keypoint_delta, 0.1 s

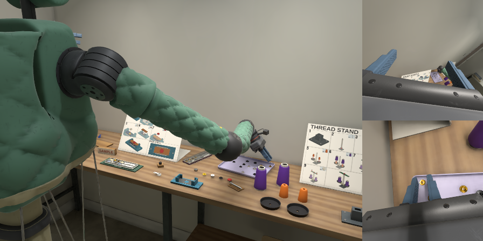R 471 656 1451, 59 76 -28, -43 0 -90, 20. L -598 32 1769, 92 13 37, 39 -33 -86, 110. Base. Camera 711, 0 29 96, 100 1 0

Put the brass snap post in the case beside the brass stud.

R509511500501498501501498501 L500500500500500500500500500
